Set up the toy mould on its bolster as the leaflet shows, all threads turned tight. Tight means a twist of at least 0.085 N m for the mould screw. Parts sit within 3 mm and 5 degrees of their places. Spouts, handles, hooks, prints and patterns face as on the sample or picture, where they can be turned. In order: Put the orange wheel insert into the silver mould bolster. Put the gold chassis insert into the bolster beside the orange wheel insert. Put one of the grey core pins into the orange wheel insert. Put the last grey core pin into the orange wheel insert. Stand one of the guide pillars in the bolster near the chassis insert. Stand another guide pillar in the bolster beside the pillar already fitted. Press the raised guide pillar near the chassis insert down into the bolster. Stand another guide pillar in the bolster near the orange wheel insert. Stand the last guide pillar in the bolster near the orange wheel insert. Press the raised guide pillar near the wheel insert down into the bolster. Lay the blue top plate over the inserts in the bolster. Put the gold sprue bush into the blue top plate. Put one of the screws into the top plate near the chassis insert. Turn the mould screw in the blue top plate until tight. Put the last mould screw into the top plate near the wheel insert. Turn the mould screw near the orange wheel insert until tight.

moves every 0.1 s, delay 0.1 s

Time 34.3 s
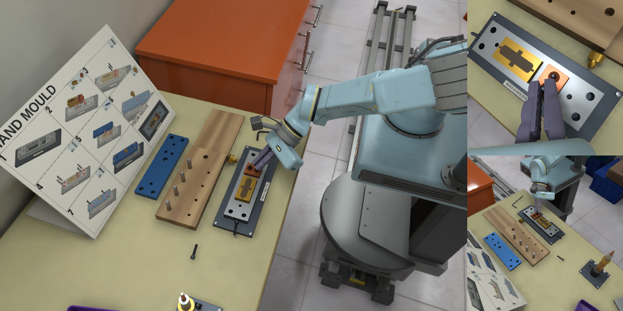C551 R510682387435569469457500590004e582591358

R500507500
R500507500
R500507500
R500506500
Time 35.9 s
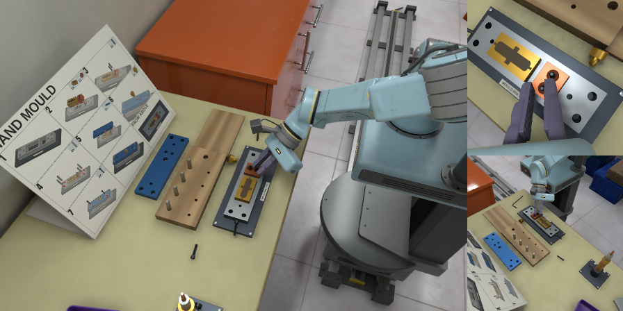C551 R510684387435570470457499590013e582593357

R499499501
R499498502
hold
hold
hold
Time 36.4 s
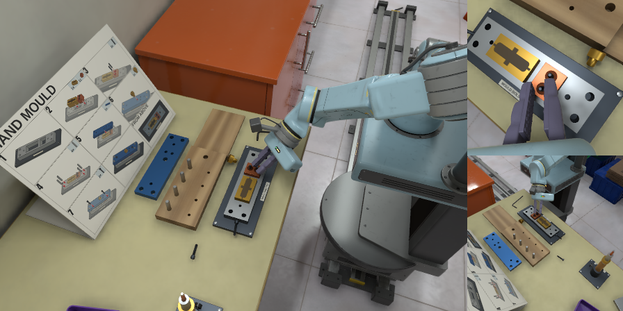C551 R510684388435570470457499590013e581592358

R500497500
R500494500
R500490500
R498489500500500500508
R489492499
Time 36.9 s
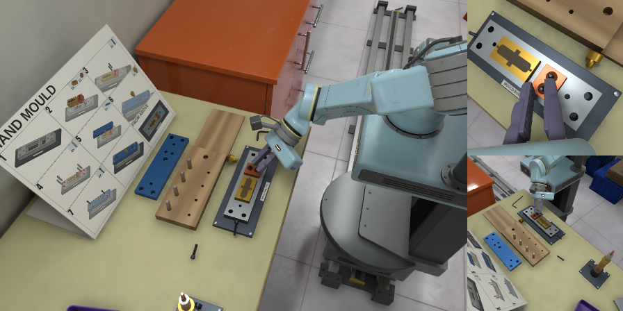C551 R510681388435570470457499590013e583588360

R477497498
R463498496
R453497495
R448497495499500500500e473510510
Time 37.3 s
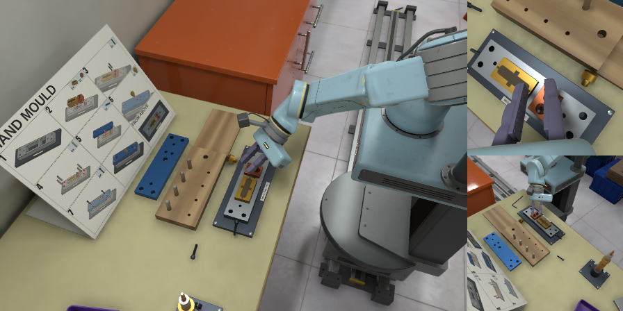C551 R498679387435570470457499590021e576589363

R448497495e472512510
R448497495e472513511
R449497496e473514512
R458497496e478512511
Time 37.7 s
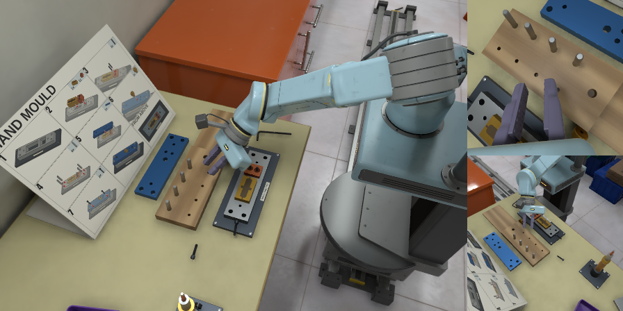C551 R475677385435570469457500590021e564595367

R471498497e484509508
R485498498e491505504
R495500500e497502501
Re499501500
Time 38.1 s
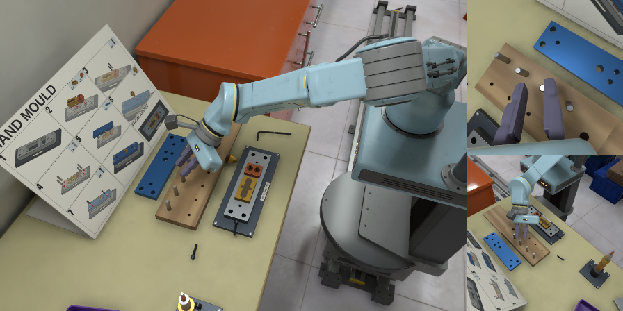C551 R464677384435570469457500590021e560597370

hold
R501501500500500499500
R501506500
R500512500
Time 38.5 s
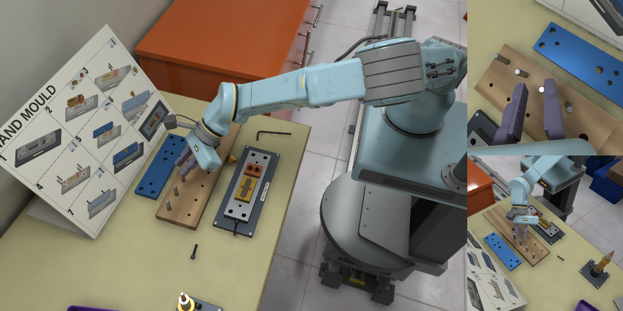C551 R465677384436570469457501590021e559598370

R501516499
R501516499
R501513498
R501509498
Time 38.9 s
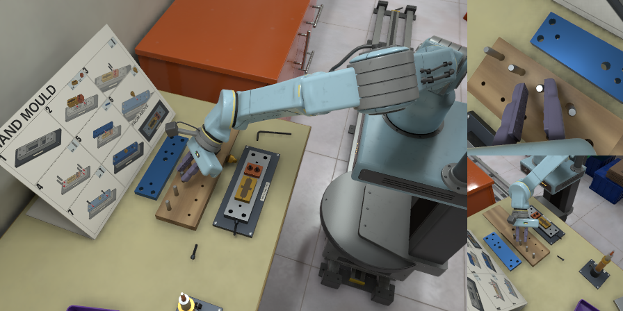C551 R465684384436570469457501590021e558602368

hold
hold
hold
R500500500500500499479
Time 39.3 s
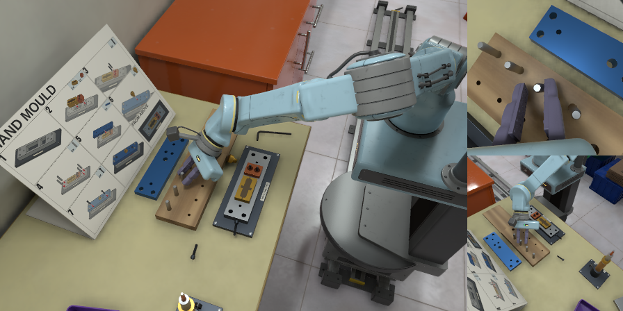C551 R465685383436570469457501590021e558603368

hold
hold
hold
hold
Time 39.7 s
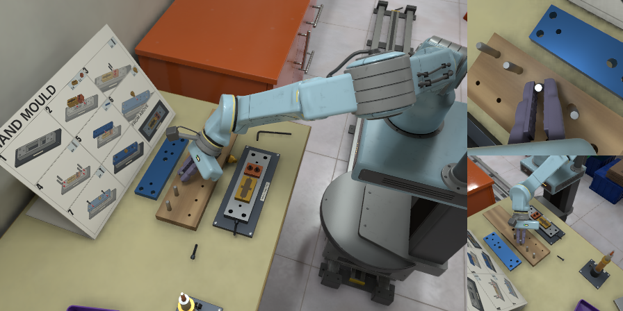C551 R465685383436571469457501590009e557602368

hold
hold
hold
R500496500
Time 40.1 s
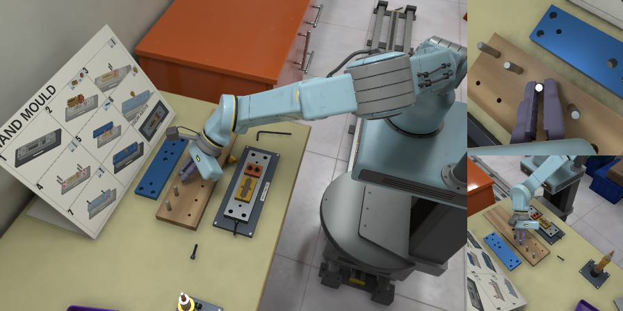C551 R465685383436571469457501590008e557602368

R500491500
R500486500
R501484499e507490501
R508488494
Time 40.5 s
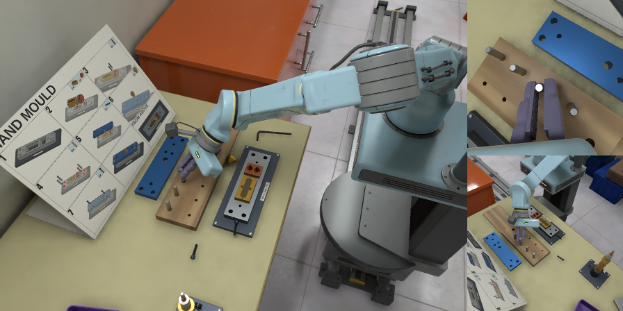C551 R465680383436571469457501590008e559599369

R516494487
R526496479
R534497474
R537497472
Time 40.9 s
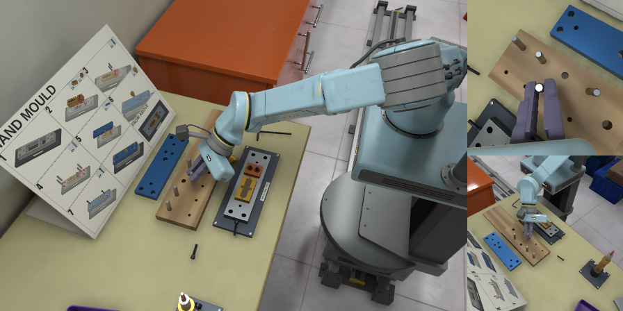C551 R476678375436571469457501590008e569594364

R536496472e536493481
R535497473
R532499475
R522502483
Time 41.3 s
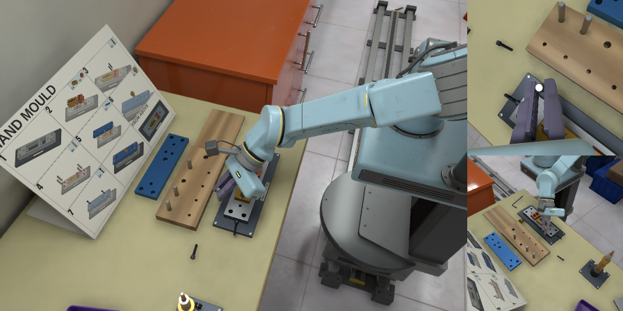C551 R491677363436571469457501590008e585591356

R512505490
R505506497
R501505499
hold
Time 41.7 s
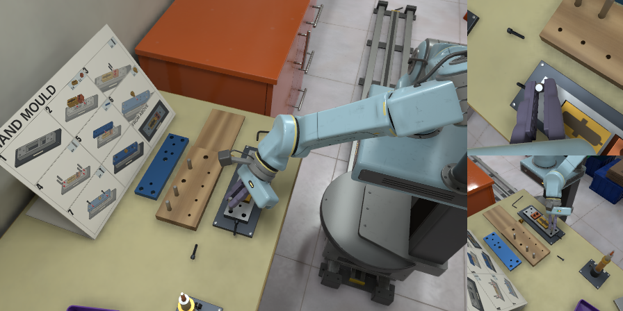C551 R494679361436571469457501590008e587593354

hold
R500500500
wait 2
R500502500500500501500
R500504500
R500506500501499501500
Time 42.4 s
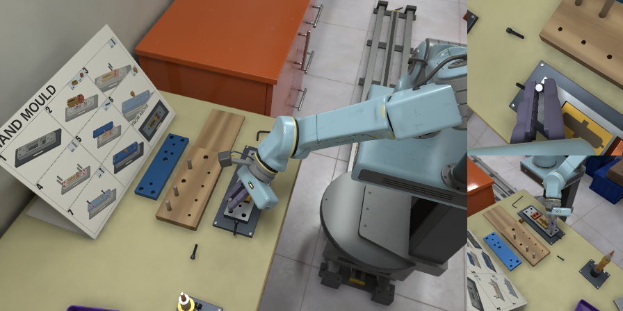C551 R494680360436570469457501590008e587594353

R500506500
R500506499500500501500
R500506500
R500508500
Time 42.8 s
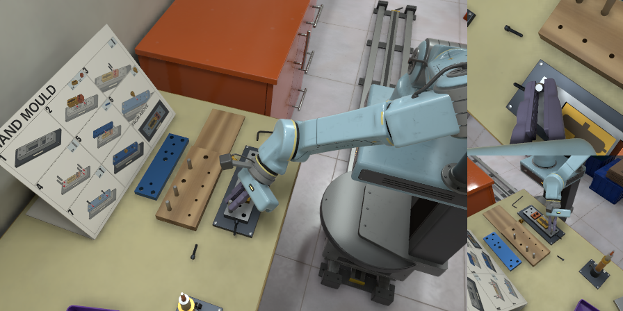C551 R494681360435569469457500590008e587597352

R500509500
R500511500
R500512500
R500514500
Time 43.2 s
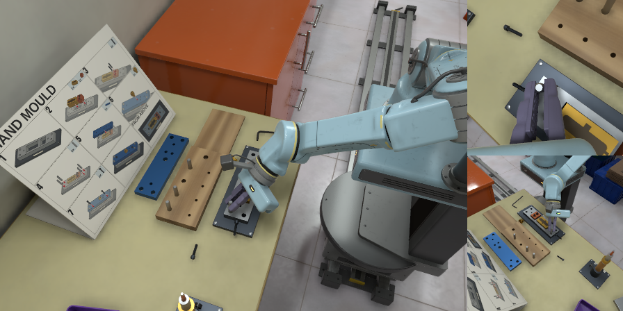C551 R494682361434568468457500590008e587598351

R500515499
R500517499
R500517499
hold
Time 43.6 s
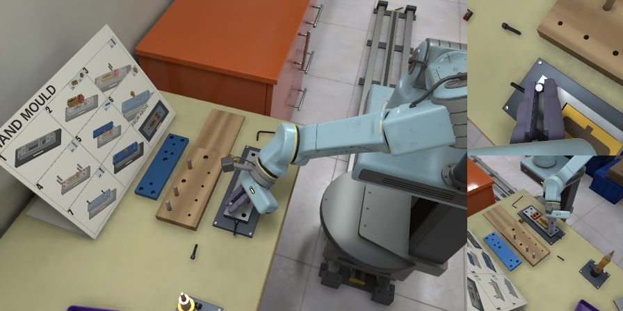C551 R494685360434568468457500590008e587600350

hold
R499501500501500499500
hold
hold
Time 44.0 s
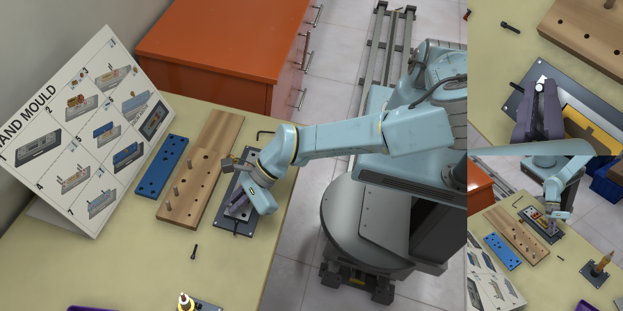C551 R494685360434569468457500590008e587600350

hold
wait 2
R500501500501500499510
R500501500501500499508
hold
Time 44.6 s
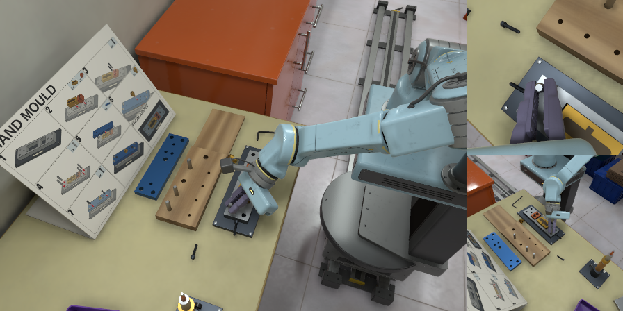C551 R494685361435569469457500590012e587599351

hold
R500500500
R499499501
hold
hold
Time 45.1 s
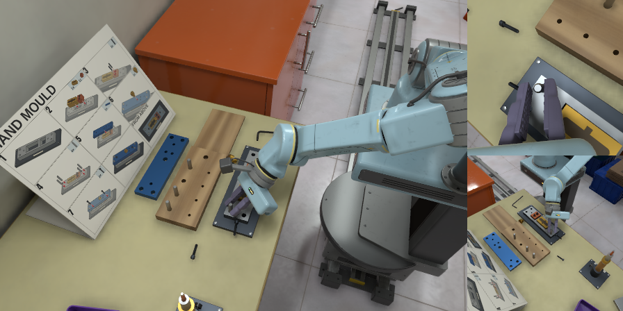C551 R494685361435570469457500590016e586599351

hold
R500495500
R500489500
R500484501
R498483501500500500504
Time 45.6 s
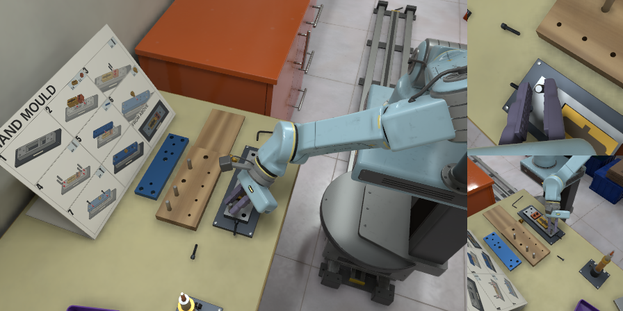C551 R494681361435570469457500590016e587595353

R489488504
R478496509
R464500514500500499500
R455499517e461507517
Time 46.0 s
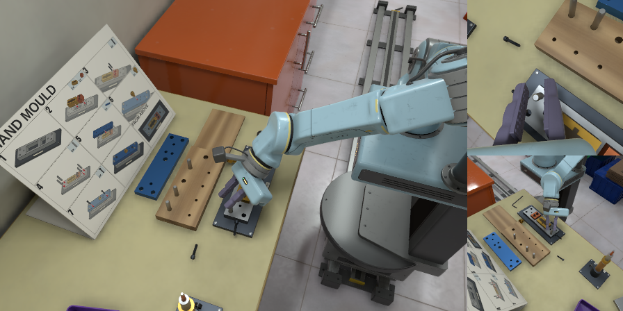C551 R487678364435570469457500590020e579593358

R451499520e459511519
R452500519e461512521
R460499516e468510519
R472498512e478507514
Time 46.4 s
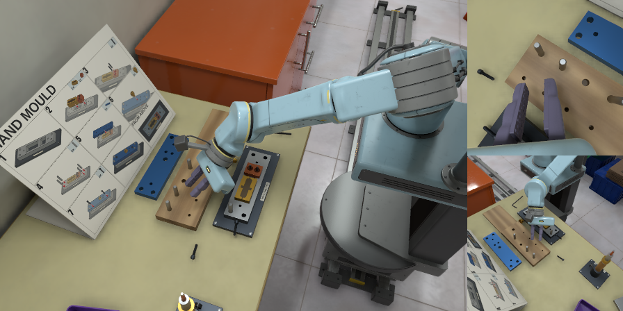C551 R467677372436570469457500590020e563598366

R486499506499500500500e489504507
hold
hold
hold
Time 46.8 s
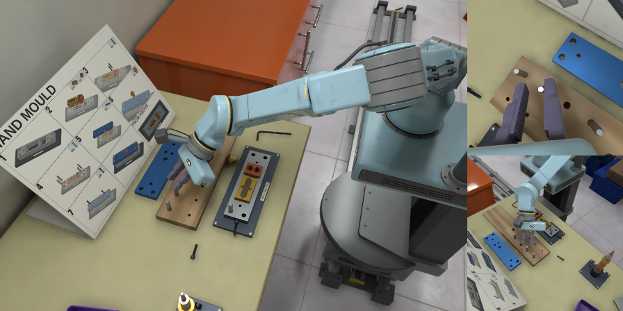C551 R461677374436570469457501590020e560599368

R500506500
R500512499
R500516499
R501516499
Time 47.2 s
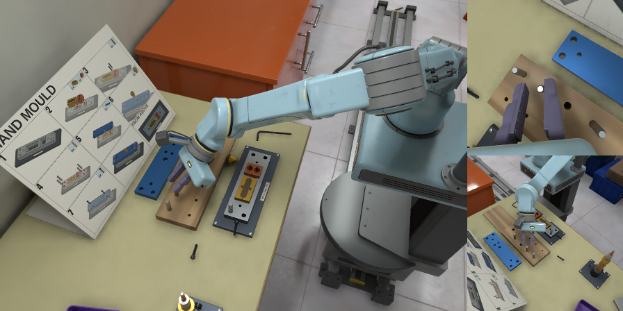C551 R461680374436570469457501590020e559602367

R501513498
R501508498
R501504498501500500500
hold
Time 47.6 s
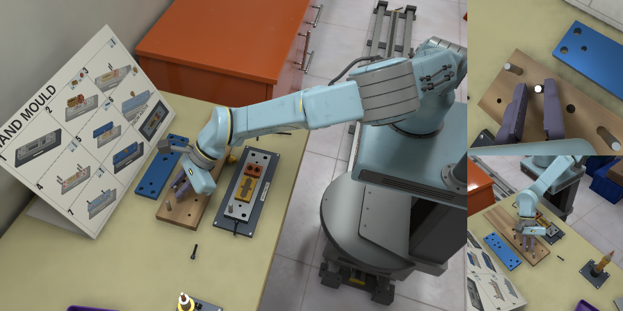C551 R462685373436570469457501590020e559604366

hold
R500500500500500500480
hold
hold
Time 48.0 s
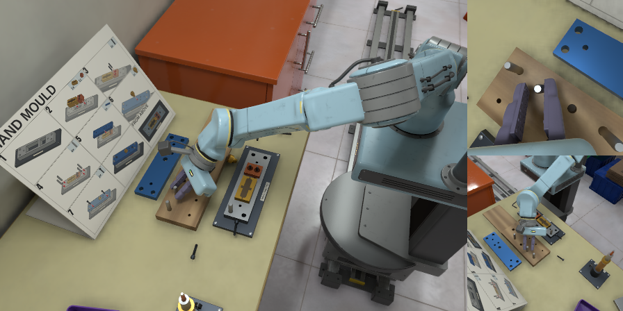C551 R462685373436570469457500590011e559604366

hold
hold
hold
hold
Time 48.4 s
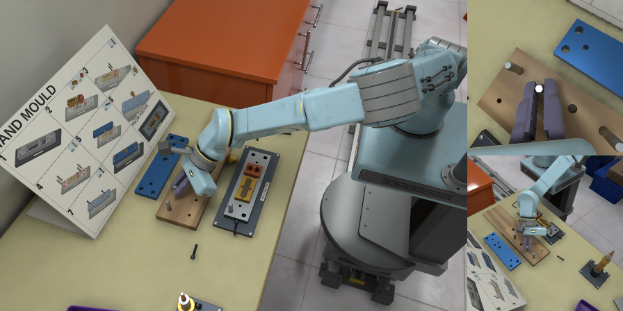C551 R462685373436570469457500590008e559604366

hold
R500496501
R500491501
R500485500
R501483499
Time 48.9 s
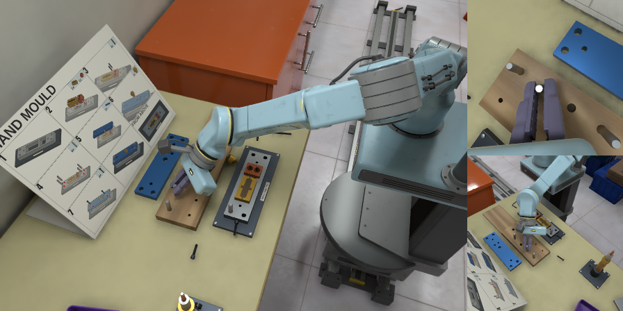C551 R462682373436570469457500590008e560602367

R508484497
R517487494e518487493
R528485488
R537483485
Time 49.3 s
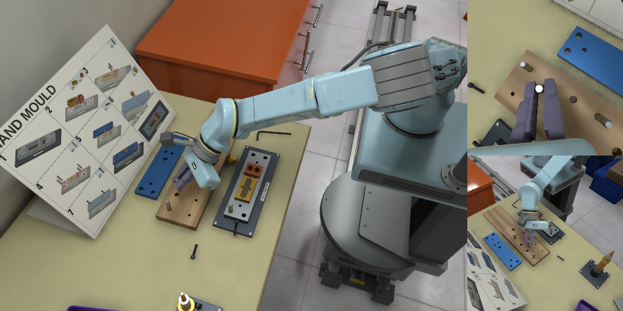C551 R467676371436570469457500590008e567595365

R542486484
R543493484
R544496483e540489486
R544498484
